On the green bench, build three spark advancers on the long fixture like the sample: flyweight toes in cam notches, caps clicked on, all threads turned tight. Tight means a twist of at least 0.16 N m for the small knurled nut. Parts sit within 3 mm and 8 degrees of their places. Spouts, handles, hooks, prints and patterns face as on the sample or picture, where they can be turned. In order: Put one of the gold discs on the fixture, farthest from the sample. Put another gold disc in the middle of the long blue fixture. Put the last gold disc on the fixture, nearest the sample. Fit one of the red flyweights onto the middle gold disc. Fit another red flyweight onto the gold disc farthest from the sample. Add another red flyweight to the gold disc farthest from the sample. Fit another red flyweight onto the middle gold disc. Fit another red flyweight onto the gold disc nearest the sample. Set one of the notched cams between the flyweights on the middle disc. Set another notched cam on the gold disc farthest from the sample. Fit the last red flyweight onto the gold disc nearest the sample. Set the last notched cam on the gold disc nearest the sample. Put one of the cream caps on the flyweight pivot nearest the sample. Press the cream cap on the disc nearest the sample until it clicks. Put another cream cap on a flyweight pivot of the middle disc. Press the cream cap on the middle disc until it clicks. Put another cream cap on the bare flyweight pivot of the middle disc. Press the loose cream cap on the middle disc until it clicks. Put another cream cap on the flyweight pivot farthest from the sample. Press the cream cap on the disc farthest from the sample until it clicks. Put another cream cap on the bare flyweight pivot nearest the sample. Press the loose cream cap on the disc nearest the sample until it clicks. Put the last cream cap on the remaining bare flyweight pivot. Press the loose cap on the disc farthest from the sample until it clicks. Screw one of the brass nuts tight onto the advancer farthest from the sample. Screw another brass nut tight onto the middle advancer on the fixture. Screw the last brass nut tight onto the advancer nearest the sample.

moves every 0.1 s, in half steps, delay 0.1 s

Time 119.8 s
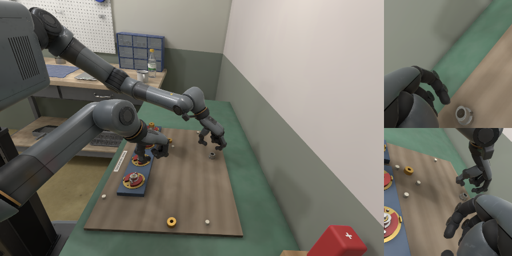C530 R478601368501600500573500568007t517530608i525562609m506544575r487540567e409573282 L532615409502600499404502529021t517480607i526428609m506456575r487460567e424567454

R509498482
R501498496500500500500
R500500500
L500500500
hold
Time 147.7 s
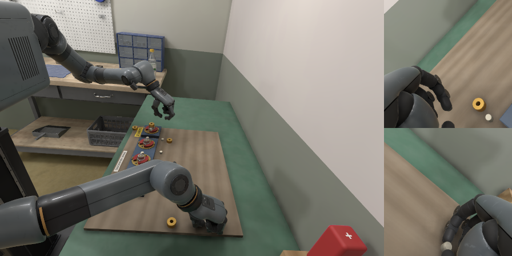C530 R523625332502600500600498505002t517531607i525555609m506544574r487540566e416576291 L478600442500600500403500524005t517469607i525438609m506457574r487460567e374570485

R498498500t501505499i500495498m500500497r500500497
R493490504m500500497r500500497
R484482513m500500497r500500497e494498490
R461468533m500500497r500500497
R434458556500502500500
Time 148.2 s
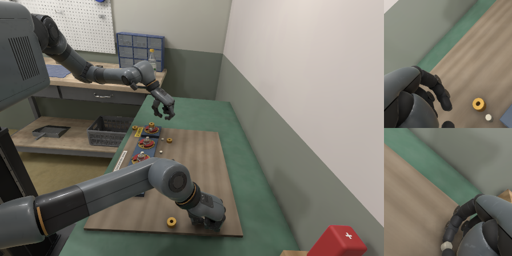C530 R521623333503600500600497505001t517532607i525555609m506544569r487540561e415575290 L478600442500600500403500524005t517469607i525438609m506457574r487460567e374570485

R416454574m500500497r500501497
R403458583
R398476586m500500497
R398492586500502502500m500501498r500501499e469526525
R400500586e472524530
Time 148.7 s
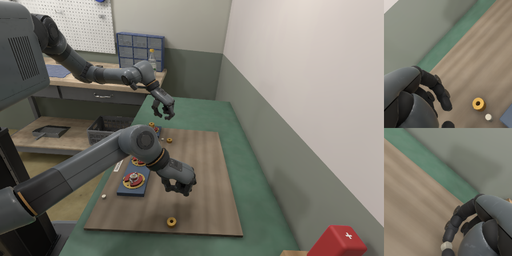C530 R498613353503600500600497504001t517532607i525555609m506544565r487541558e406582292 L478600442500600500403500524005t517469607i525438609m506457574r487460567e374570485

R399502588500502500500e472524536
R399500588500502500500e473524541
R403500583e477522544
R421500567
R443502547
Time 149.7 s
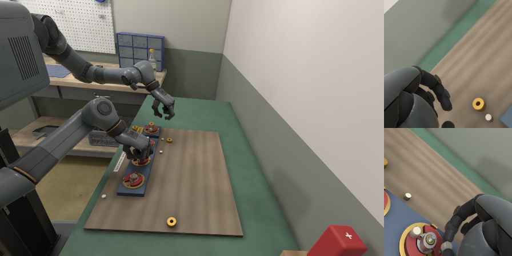C530 R463614384503600500600497502001t517532607i525555609m506545564r487542557e396590306 L478600442500600500403500524005t517469607i525438609m506457574r487460567e374570485

hold
R502502500498502500500
R502506500492502498500
R500508500493500496500
R500508502497500497500
R500510500
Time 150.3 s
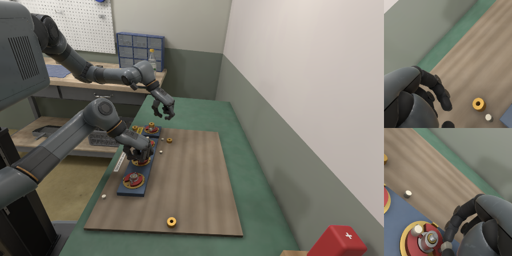C530 R463616384504600496600496501001t517532607i525555609m506545564r487542557e397590307 L478600442500600500403500524005t517469607i525438609m506457574r487460567e374570485

R500508500
R500506500
R500506500
hold
hold
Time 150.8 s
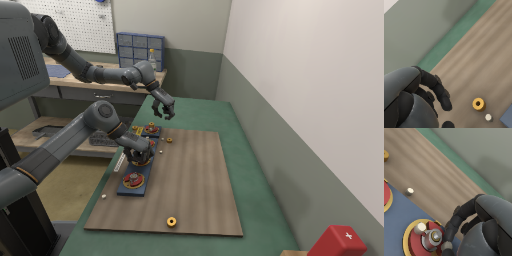C530 R463618384504600496600496501001t517532607i525555609m506545564r487542557e396590307 L478600442500600500403500524005t517469607i525438609m506457574r487460567e374570485

hold
Rt500502499i500498499
Rt500499500i500499500
Ri500501500
Rt500498500i500502500
R500494500t500498500i500503500
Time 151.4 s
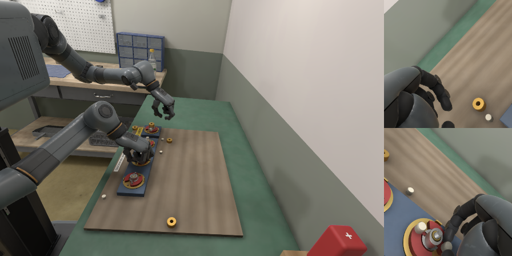C530 R463618384504600496600496501003t517531607i525556609m506545564r487542557e396590307 L478600442500600500403500524005t517469607i525438609m506457574r487460567e374570485

R500488500t500497500i500503500
R500484500t500499500i500504500m500499502r500499502
R502484500t500502500m500500506r500499505
R508488502503500503500m500499507r500498506
R511496505505500505500i500501500m500500507r500499506
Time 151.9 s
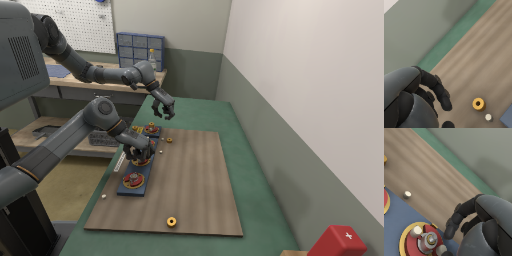C530 R464615384504600496600496501007t517529607i525561609m506544568r487541560e397590307 L478600442500600500403500524005t517469607i525438609m506457574r487460567e374570485

R513500505505500505500m500500505r500500505
R511502505505500505500
R506502501m500500502
hold
hold
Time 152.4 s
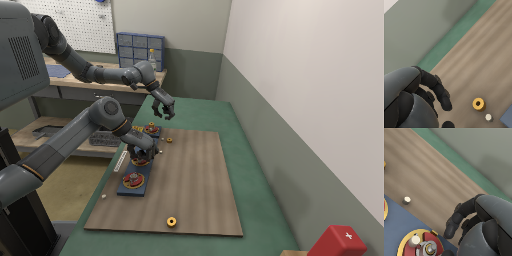C530 R466615385500600500600500501006t517530607i525561609m506544574r487540566e398590309 L478600442500600500403500524005t517469607i525438609m506457574r487460567e374570485

hold
R502504499
R504508499
R500516498
R495524497e497500489
R493534496
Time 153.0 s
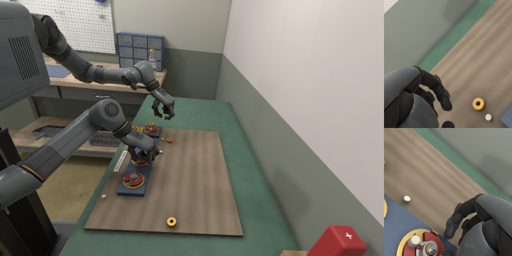C530 R467616385500600500600500501005t517531606i525561609m506544575r487540566e398590308 L478600442500600500403500524005t517469607i525438609m506457574r487460567e374570485

R493540496500500502500t500499503
R497538495t500497505
Rt500495508
R503534497t500494509
Rt500493510
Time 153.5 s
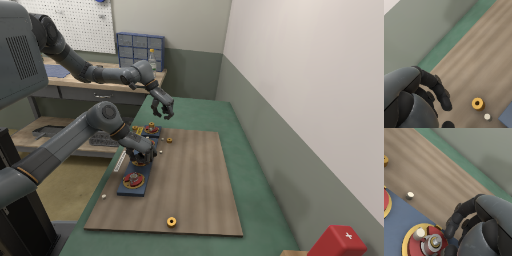C530 R465618385501600502600499501001t518535602i525561609m506544575r487540566e397590307 L477600442501600500403501524005t517469607i525438609m506457574r487460567e374570485

Rt499491510
Rt499490511
R505536495t499488511
R503540495t499487511
R501544494
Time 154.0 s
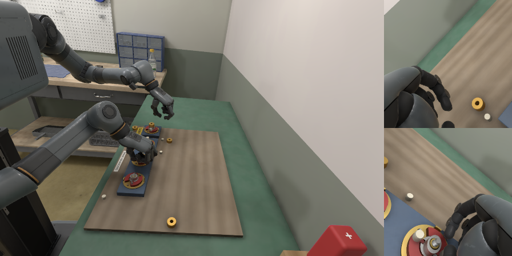C530 R465617385501600502600499502001t518535604i525561609m506544575r487540566e397590307 L477600442501600500403501524005t517469607i525438609m506457574r487460567e374570485

R500546494t499487511
Rt498486511
Rt498485511
Rt498484511
R499542496t498479511i500503500
R499516496498502501500t498476510i500506499
R494488490500504500500t499476509
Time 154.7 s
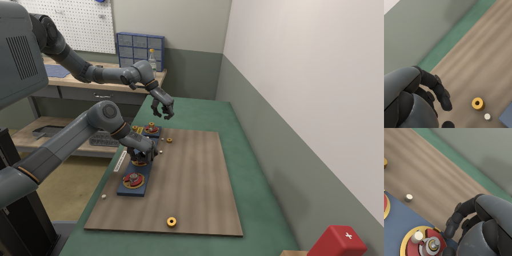C530 R466617385500600502600500501003t518533606i525563609m506544575r487540566e397590307 L477600442501600500403501524005t517469607i525438609m506457574r487460567e374570485

R480472472500516498500t498478506i500503500
R466466446499532496500t499491501
R450474419499548498500t500509495e449506481
R440492400498562500500t500513494e434506477
R439512392496568499500t501511495e420504476
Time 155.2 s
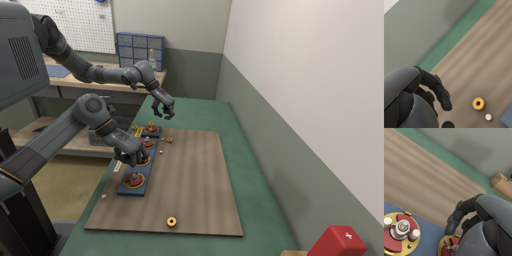C530 R457610371502600502596499473022t517517611i526567609m506544575r487540566e390592305 L477600442500600500403500524005t517469607i525438609m506457574r487460567e374570485

R442526395496566499500e404502488
R450536413496554501500e395502509
R460538436496540501500t500501500e405498524
R476532463498524501500e442496516
R491522485e478498505
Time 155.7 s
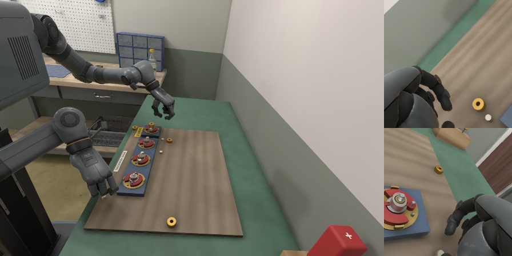C530 R444618349502600499572498431013t518526608i526567609m506544575r487540566e364592304 L477600442500600500403500524005t517469607i525438609m506457574r487460567e374570485

R499512496498502500500
hold
hold
hold
R500510502t500504500i500495500
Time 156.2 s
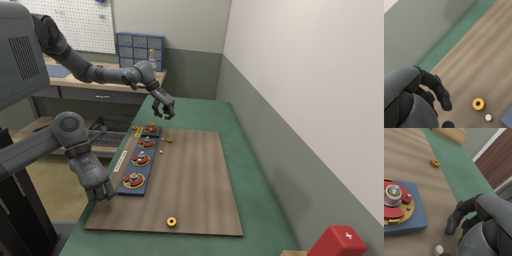C530 R443620348502600498571498429013t518526608i526567609m506544575r487540566e361592305 L478600442500600500403500524005t517469607i525438609m506457574r487460567e374570485

R500520500
R500522500t500504500i500495500
R500520500i500495500
R500514500t500502500i500495500
R500508500t500502500i500495500
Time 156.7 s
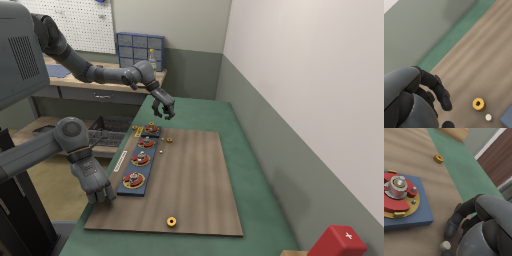C530 R443625348502600498571497429005t518530608i525560609m506544575r487540566e361591304 L478600442500600500403500524005t517469607i525438609m506457574r487460567e374570485

Rt500502500i500495500
Rt500503500i500495500
Rt500500499i500499499
Rt501503498i500498498m500500498r500500498
Rt501504497i500497497m500500497r500500497
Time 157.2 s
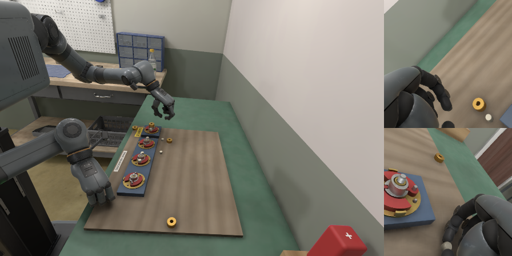C530 R443625348502600498571498429002t517531608i525556609m506544575r487540566e361591304 L478600442500600500403500524005t517469607i525438609m506457574r487460567e374570485

Rt501506498i500495498m500500497
Rm500500497r500500497
R500492500t501504499m500500497r500500497
R502480500m500500497
R516468508500494500500m500500497r500500497
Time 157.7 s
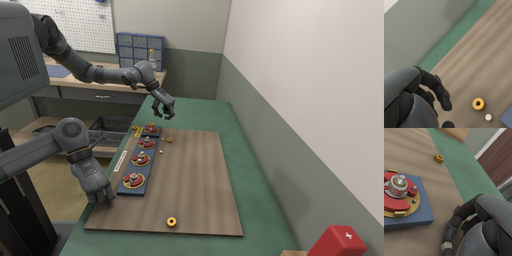C530 R443624348502600498571498429001t517533607i525555609m506544570r487540561e361591304 L478600442500600500403500524005t517469607i525438609m506457574r487460567e374570485

R536458519500484500500
R565458535500472500500m500500497r500501497e570508509
R584466542500464500500e584506509
R574482535500468500500m500500497r500501498
R548498524500478500500
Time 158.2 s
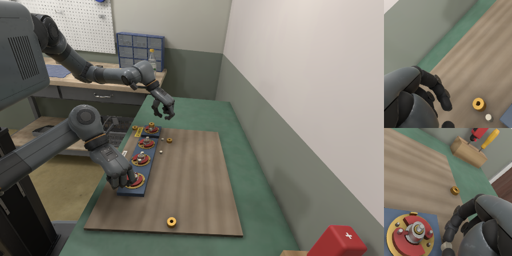C530 R459614355502600499585497447001t517533607i525555609m506544566r487541558e374593307 L478600442500600500403500524005t517469607i525438609m506457574r487460567e374570485

R522502512
R505500503500496498500m500501499r500501499
hold
hold
hold
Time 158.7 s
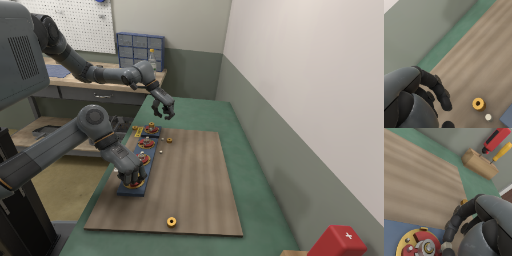C530 R463614358503600499588497453001t517533607i525555609m506545563r486543556e380593307 L478600442500600500403500524005t517469607i525438609m506457574r487460567e374570485

R500506500496502499500
R498510500492502498500
R498510500494500499500
R500508500
R500508500
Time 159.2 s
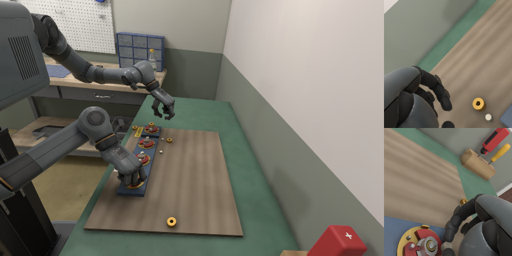C530 R463616358504600495588494453001t517533607i525555609m506545563r486543556e380593307 L478600442500600500403500524005t517469607i525438609m506457574r487460567e374570485

R500508500
R500506500
R500504500
hold
R500502500
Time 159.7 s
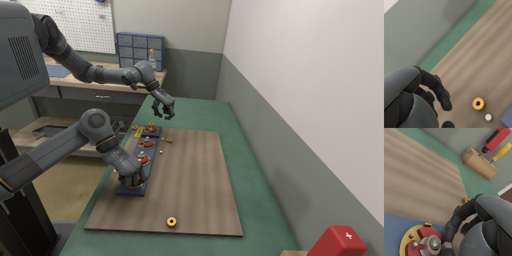C530 R463618358503600495588494453001t517533607i525555609m506545563r486543556e380593307 L478600442500600500403500524005t517469607i525438609m506457574r487460567e374570485

hold
hold
Rt501503499i500496498
Rt500501500i500499500
Rt500499500i500501500
Rt500499500
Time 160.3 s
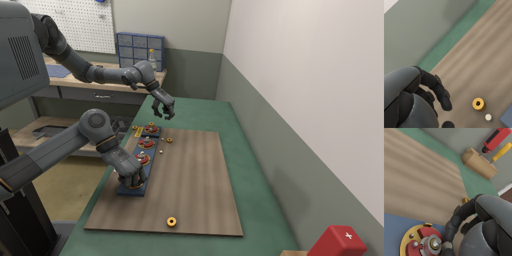C530 R463618358504600495588494453001t517532607i525555609m506545563r486543556e380593307 L478600442500600500403500524005t517469607i525438609m506457574r487460567e374570485

R500494500t500498500i500502500
R500488498t500497500i500503500
R500484498i500503500
R502484500502500500500t500499500i500504500m500499503r500499503
R506490500503500503500t500502500m500499507r500498506
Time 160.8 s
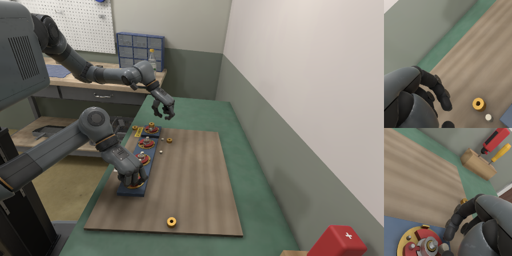C530 R463616357503600495588495453006t517529608i525559609m506545563r486543556e380593308 L478600442500600500403500524005t517469607i525438609m506457574r487460567e374570485

R513496497505500503500m500498507r500497507
R515500498507500504500m500500506r500499506
R511502499507500504500m500500505r500500504
R506502500r500500503
Rr500500502
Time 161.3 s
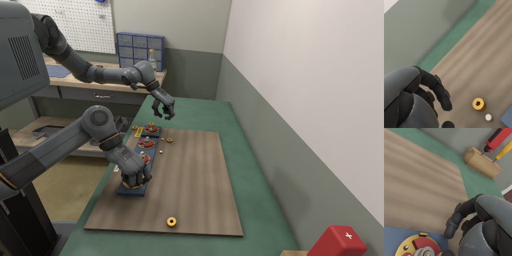C530 R466615357500600500588500453005t517531608i525562609m506543572r487540565e381593309 L478600442500600500403500524005t517469607i525438609m506457574r487460567e374570485

R500500500
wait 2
R500504498
R501508496
R499516498
R496524499
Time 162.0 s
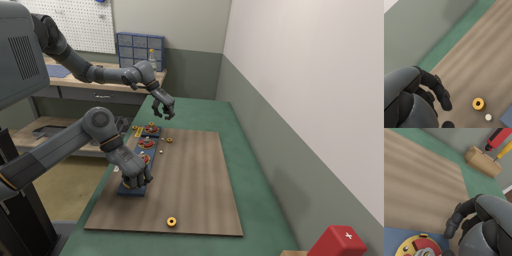C530 R466616357500600501588500453005t517531608i525562609m506543574r487540567e381593309 L478600442500600500403500524005t517469607i525438609m506457574r487460567e374570485

R494534499
R494542499t501499503e493500488
R497540497t500497505
hold
Rt500493509
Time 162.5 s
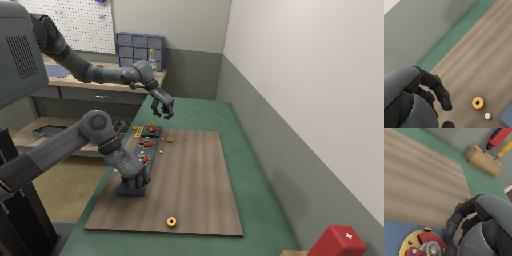C530 R465618358502600502588499453001t518535601i525562609m506543574r487540567e380593307 L477600442501600500403501524005t517469607i525438609m506457574r487460567e374570485

Rt500492510
R501530494t500487510i501504500 L506502501
R500510498498500501500t500485510i501506500 L502500517
R500488502500500500500t499482510 L498500539
R498470510500494500500t498482508i500502500 L496500573
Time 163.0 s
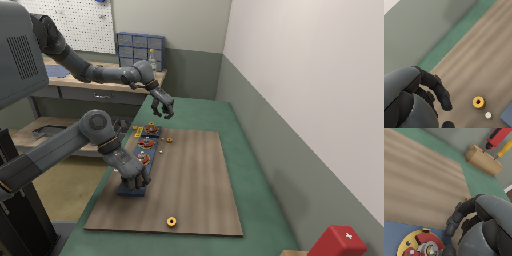C530 R465617357501600502588500453005t519533605i526565609m506543574r487540567e380593307 L477600443501600500403501524005t517469607i525438609m506457574r487460567e373569486

R498460518498486500500t498487504 L495498604
R503466544499468498500t499502498 L493496618
R512484567499448498500t500508496 L495498612
R518496585500432500500t500509496e549488487 L499502584
R521500598500422500500e561486488 L501502552
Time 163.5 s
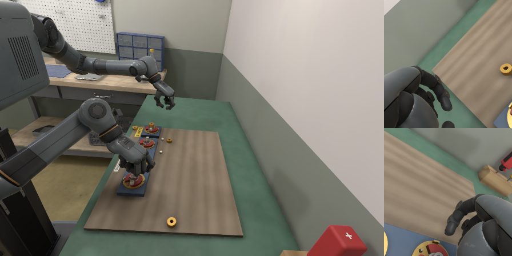C530 R466610366502600501597499475019t517520610i526567609m506543574r487540567e385593308 L476600470501600500403501524005t517469607i525438609m506457574r487460567e365561492

R520500602500420498500e565484496 L500502525
R517500605500418498500
R516500607502418500500
R519498606502418500500
R519498606502418499500
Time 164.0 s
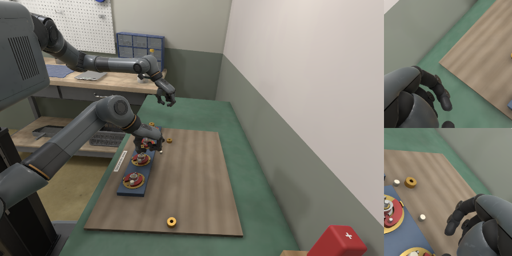C530 R471610394501600501587499549013t517525608i526567609m506543574r487540567e404588308 L476600477500600500403501524005t517469607i525438609m506457574r487460567e364559493

R517502605502418499500
R516514607504418499500e591438548
R515526603504422499500e591426556
R514534584502436499500e566436564
R511536563502452500500
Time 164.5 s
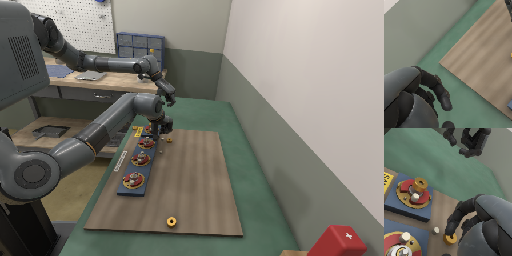C530 R476613423501600502529498596013t517525608i526567609m506543574r487540567e429572320 L476600477500600500403500524005t517469607i525438609m506457574r487460567e364559493

R503530536504472501500
R501518513
R500508500502498499500
hold
R500502500500500500500
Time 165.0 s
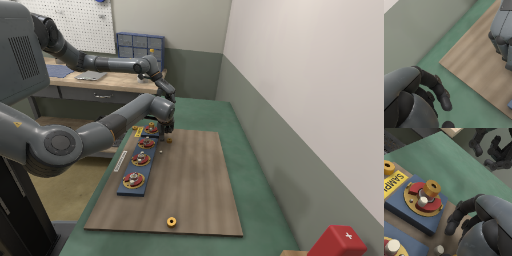C530 R478620432500600503506497600013t517525608i526567609m506543574r487540567e433567330 L476600477500600500403500524005t517469607i525438609m506457574r487460567e364559493

hold
hold
R500508500i500497500
R500518500t500503500i499495500
R500522502i499495500
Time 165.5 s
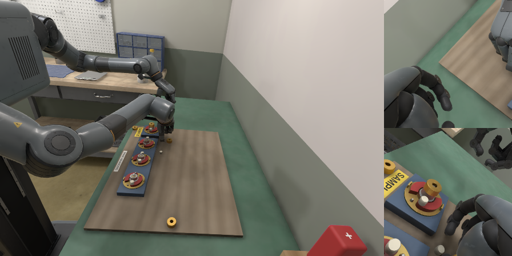C530 R478621432500600503506497600013t517525608i526566609m506543574r487540567e433567330 L476600477500600500403500524005t517469607i525438609m506457574r487460567e364559493

R500518502t500504500i499495500
R500514500i499495500
R500508500t500503499i499495499
Rt500503499i499494499
Rt500503500i499495500
